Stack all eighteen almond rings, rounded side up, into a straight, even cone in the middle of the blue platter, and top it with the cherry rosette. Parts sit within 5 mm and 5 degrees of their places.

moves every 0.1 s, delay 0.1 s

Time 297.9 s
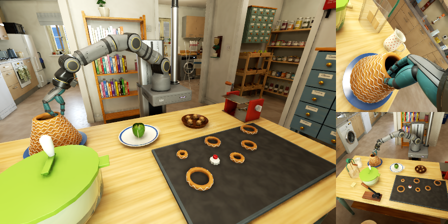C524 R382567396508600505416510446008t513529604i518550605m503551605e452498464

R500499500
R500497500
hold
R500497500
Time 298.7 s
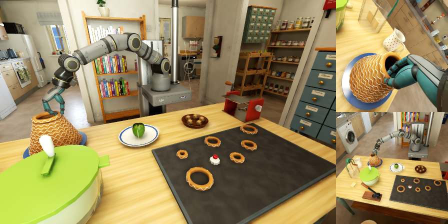C524 R381566396508599505416510446008t513529604i518550605m503551605e451497464

hold
hold
Rt501515495m501493497
hold
hold
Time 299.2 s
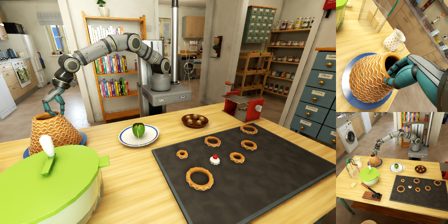C524 R381567396508600505416510446008t513529604i518550605m503551605e451498464

Rt500508497i500495498m500496498
Rt500501500i500501500m499500500
Rt500499500m499501500
Rt500499500i500502500m500502500
Rt500498500i500502500m500502500
Rt500498500i500503500m500503500
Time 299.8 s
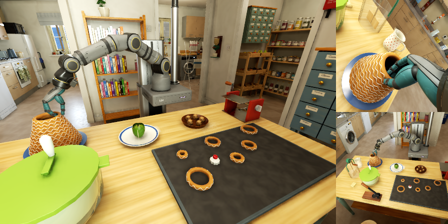C524 R381567396508599505416510446013t513527605i518552605m503552605e451498464

Rt500495500i500504500m500504500
Rt500496500
hold
Rt500499500
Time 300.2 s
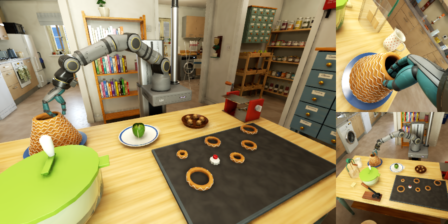C524 R381567396508599505416510446021t513522605i518556605m503556605e451498464

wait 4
R501500500
hold
hold
hold
R501495499
R503489499
R508482497500498500500
R515478495500497500500
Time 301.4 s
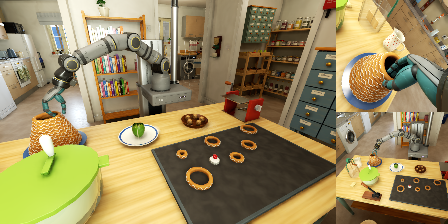C524 R382566396508600505416510446022t513522605i518556605m503557605e452497464

R529482491500494500500
R541489487500491500500
R553498483500488500500
R558503481500486499500e519483505
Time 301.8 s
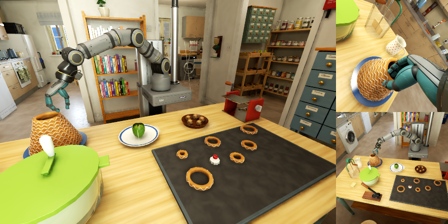C524 R388560394508600505419510442022t513522605i518556605m503557605e456491466

R562506480500486499500e519486504
R562507480500486500500e518489502
R562508480500486500500e519491499
R561509480500486500500
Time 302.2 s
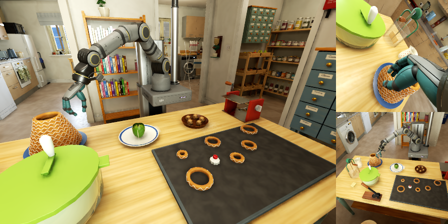C524 R412561387507600507431510428022t513522605i518556605m503557605e464486467

R561510480501486499500
R561511480501486500500
R561511480500486500500
R561512481500486500500
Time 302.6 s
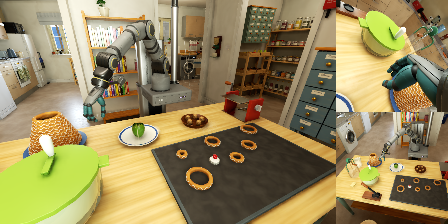C524 R434565380506599508445510417022t513522605i518556605m503557605e471484466

R560513481500486499500
R560514481500486499500
R560514480500486499500
R560514480500486500500
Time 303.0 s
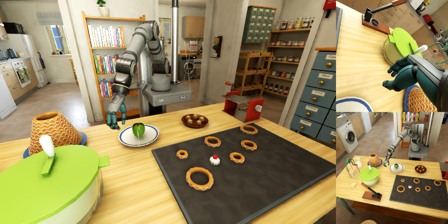C524 R456570373504599509461510409022t513522605i518556605m503557605e476485463

R560515481500486500500
R560516481500486500500
R560517481499486500500
R560518481499487500500
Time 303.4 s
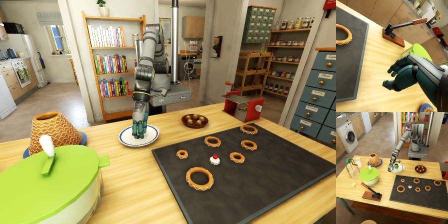C524 R475574368503599510475510404022t513522605i518556605m503557605e483489458

R559518481500487500500
R559518481500487499500
R558519481500486499500
R557520482499486500500
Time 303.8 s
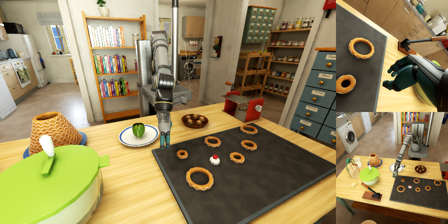C524 R497581361501599511491511401022t513522605i518556605m503557605e489498451

R551520484499488500500
R543519486499490500500
R530516490500493499500
R520512494
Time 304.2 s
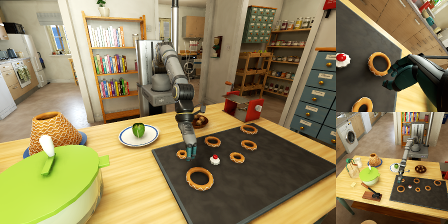C524 R518589354499599510509511401022t513522605i518556605m503557605e496510446

R509506497499498500500
R503502499499499500500
hold
R499500500
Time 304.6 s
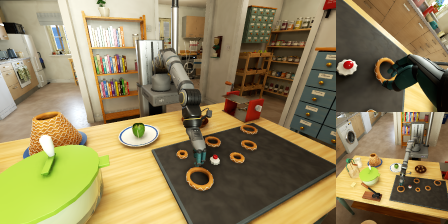C524 R524592353499599510513510401022t513522605i518556605m503557605e498516444

hold
R500501500
R499509501
R499518501
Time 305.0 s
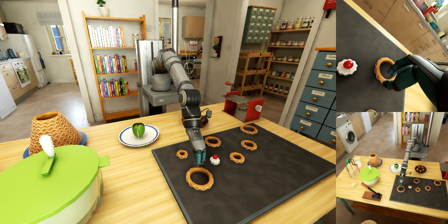C524 R524592353499599510513510401022t513522605i518556605m503557605e498516444

R499521501
R500518499
R500513499
R499510499
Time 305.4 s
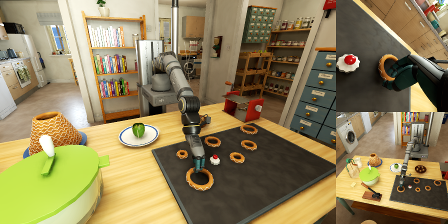C524 R523599353499599510513510401022t513522605i518556605m503557605e498519444

R499507500
R499505500
hold
Rm501500500
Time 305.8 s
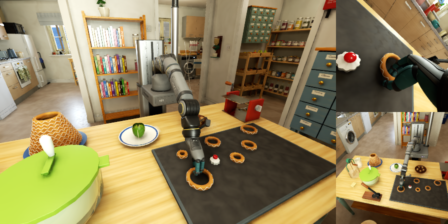C524 R523602353499600510513510401021t513522605i518556605m503557605e499522443

hold
Rt500506500i500496500m500495500
hold
Rt500506500i500496500m500495500
Rt500505500i500496500m500495500
Rt500500499i500496500m501500500
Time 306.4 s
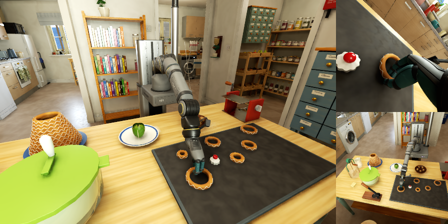C524 R523602353499600510513510401013t513527605i518553605m503552605e499522443

Ri500495500
Rt500506498i500498499m500498499
Rt501514497i499495498m500495499
Rt502519494i499492496m500494498
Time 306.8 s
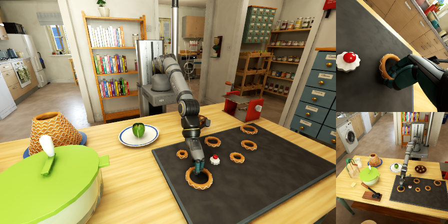C524 R523602352499600510513510401012t512526604i518550606m504552605e499522443

Rt502518494i499491497
Rm500494497
Ri500491497
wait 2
R500496500
R499491501
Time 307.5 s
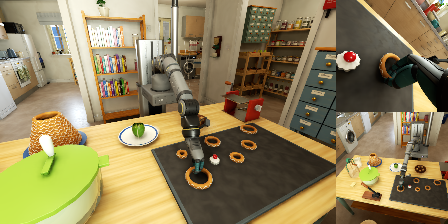C524 R523602353499600510513510401009t512529604i518550605m504551605e499522443

R496483501t502514495i499492497
R491477503500501500500t502511496i499494497m500495498
R482474506500504500500
R472474509500506501500i500493498
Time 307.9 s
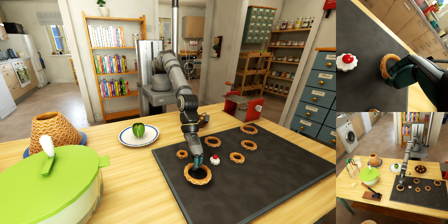C524 R522597353499600510513510401009t513529604i517551605m504551605e498517444

R460475513500509501500t500511497
R451476515500510500500
R445476518500511500500t500513496i500492497
R443476518501512500500t501515495i500491497m500495498
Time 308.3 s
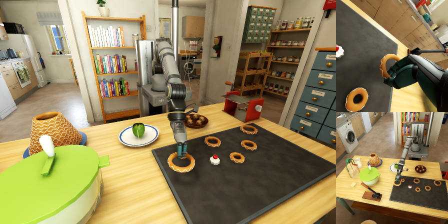C524 R507587358500600509502509400009t513529605i517551605m503551605e493504448

R442477519501512500500t501516494i500490496m500494497
R442478519501512500500e477475518
R442478519500512500500
R442478519500512500500
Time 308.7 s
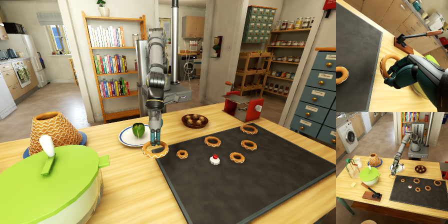C524 R486579364502600510487510401008t513529604i518550605m503551605e485493454

R441479518500513500500
R441480519501513500500
R441480519501512501500
R442481519501512500500
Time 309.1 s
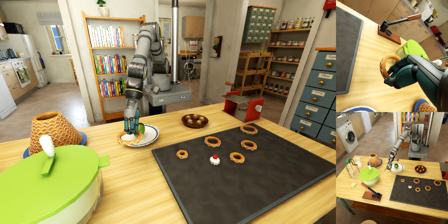C524 R465571371503600509471510405008t513529604i518550605m503551605e478487461

R441481519500512500500
R441482519500513500500
R440483519500512501500
R441484519500512501500
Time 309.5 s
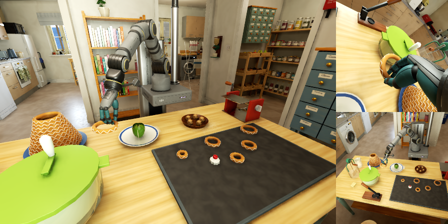C524 R443565378505600509457510410008t513529604i518550605m503551605e472483466

R440484519501512500500
R440484519500513500500
R440486519500513500500
R440487519500513501500
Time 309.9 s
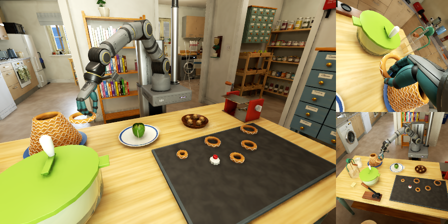C524 R422559384506599508444510418008t513529604i518550605m503551605e466483469

R440489519500513501500
R440492519500513500500
R442496519500512500500
R445499518500511500500
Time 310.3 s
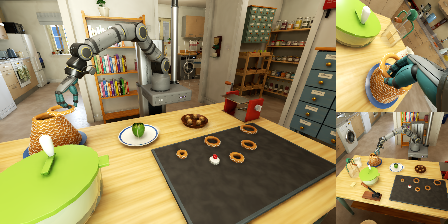C524 R400555391507599507431510428008t513529604i518550605m503551605e460486469

R453502515500510501500
R462504512500508501500
R474506508500506501500
R483506506
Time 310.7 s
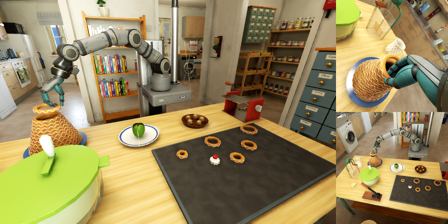C524 R383556396508599507423510437008t513529604i518550605m503551605e452493468

R492503503500502500500
R497501501
hold
hold
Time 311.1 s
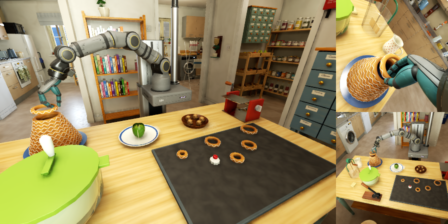C524 R380558397508599507422511439008t513529604i518550605m503551605e450496467

hold
R500502498500500499500
R500505497501500496500
R500507497502500494500
R500507497502500494500
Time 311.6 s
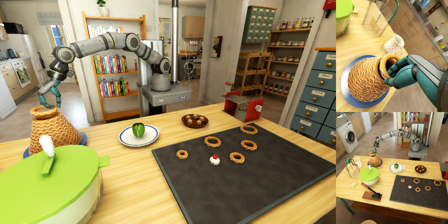C524 R379559397511599507422513439008t513529604i518550605m503551605e449497467

R501508498
R501509499
R501509500
R501507500
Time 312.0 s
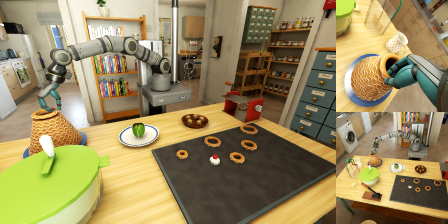C524 R380562396515598509423517439008t513529604i518550605m503551605e447502465

R501505500
R501503500501500500500t500512496i499493497m500495498
Rt500504499i500498499m500498499
Rt500499500i500501500m500501500
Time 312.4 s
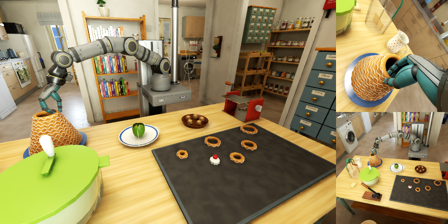C524 R380564396515598509423518439009t512529605i518550605m503551605e446502465

Rt500499500i500501500m500502500
Rt500499500i500502500m500502500
Rt500498500i500502500m500503500
Rt500496500i500504500m500504500
Rm500502500
Rt500496499i500501500m500501500
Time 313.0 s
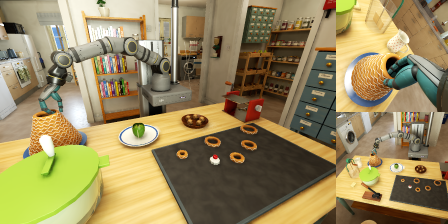C524 R380564397515598510423518439016t512526605i518554605m503554605e446502465

Ri500501500
Rt500499500
Rm500501500
hold
hold
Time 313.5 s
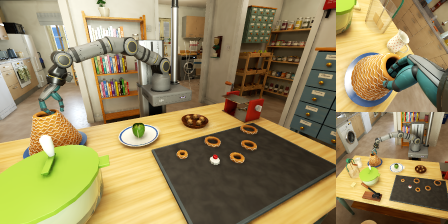C524 R380564397515598510423518439021t512522605i518556605m503556605e446502465

R501495500
R502489500
R508482500500498500500
R516479501500495500500
R530483502500491500500
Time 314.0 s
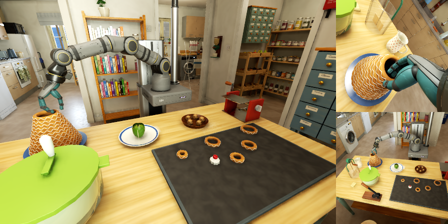C524 R380562397515598510423518439021t512522605i518556605m503556605e447501465

R542490504500488500500
R554497505500484500500e523461522
R561501506500482500500e523464525
R564503507500481500500
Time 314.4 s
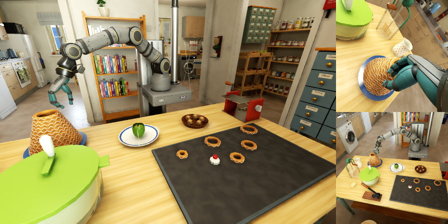C524 R394557398513599511432517429021t512522605i518556605m503556605e454489471

R565505507500481500500
R565505506500481500500
R565506506500481500500
R565506506500481500500
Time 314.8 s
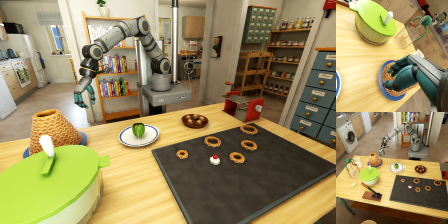C524 R417558401509599513450516415021t512522605i518556605m503556605e462478479

R565507506500480500500
R564507506500480499500
R564507506499481499500
R563507506499481499500
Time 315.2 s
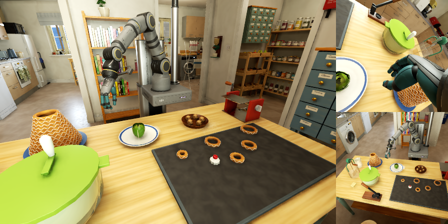C524 R440561404505599515473515405021t512522605i518556605m503556605e470473485

R564508506500481500500
R564508507500481500500
R564508506500481500500
R564509506500481499500
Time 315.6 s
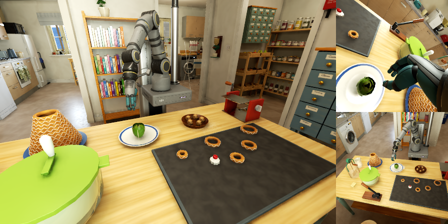C524 R463564406501599514496515401021t512522605i518556605m503556605e476470489

R563509506500481499500
R563510507500481499500
R563510507499481499500
R564510506499481499500
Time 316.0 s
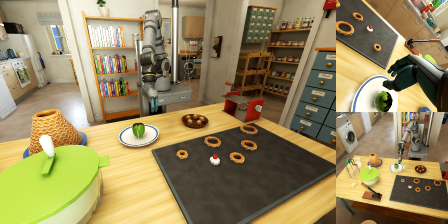C524 R486567409498599514519514403021t512522605i518556605m503556605e480469490

R564511506499481499500
R564511506499481500500
R563511506500482500500
R563511506500481499500
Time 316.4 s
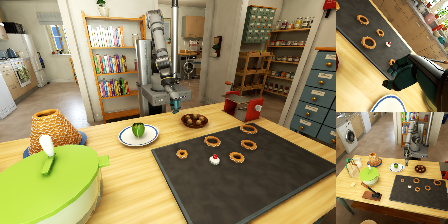C524 R509571412495599512542513410021t512522605i518556605m503556605e482470486

R563512506500481499500
R562512506499481499500
R563512507499482499500
R563513507499482499500
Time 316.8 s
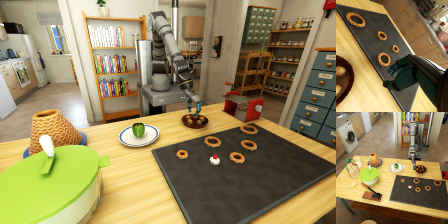C524 R531575415492599510562513423021t512522605i518556605m503556605e487473479

R563513507499481499500
R562514506499481499500
R562513507499481499500
R562514507499481499500
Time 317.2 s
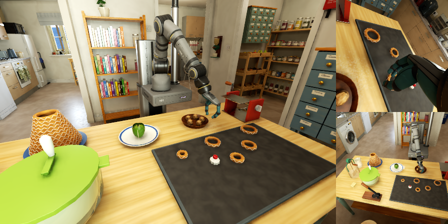C524 R554580417491599508578512439021t512522605i518556605m503556605e495479470

R562514507500481499500
R561515506500482499500
R560514506499482499500
R554515506499484499500
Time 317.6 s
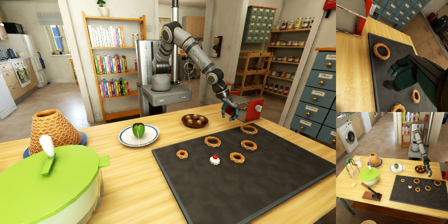C524 R577585420490599505591511459021t512522605i518556605m503556605e506488462

R546514505499486498500
R532513503500490498500
R520510501500494499500
R509506501
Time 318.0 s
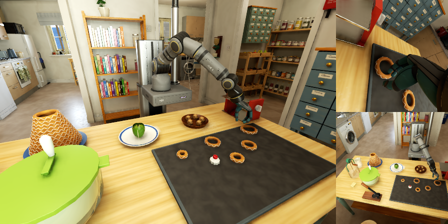C524 R594591422490599503597510476021t512522605i518556605m503556605e515500457

hold
hold
hold
hold
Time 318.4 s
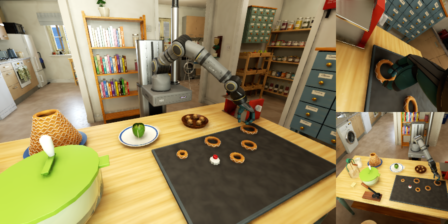C524 R597592423490599503597510478021t512522605i518556605m503556605e517502457

hold
hold
R499499499
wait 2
R498509500500499499500
R497518501
R498522500499499500500
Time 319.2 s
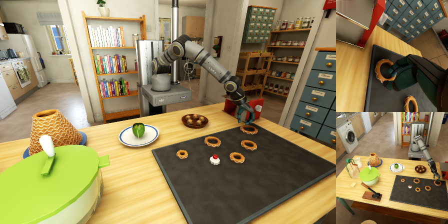C524 R597594423491600502597510479021t512522605i518556605m503556605e516502456

R499518500
R500513500
R500509500
R500506499
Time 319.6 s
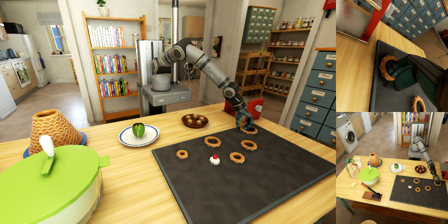C524 R596600423490600501597510479021t512522605i518556605m503556605e518506455

R499505499
hold
Ri500500501
hold
Rt500506500i500497501m500496501
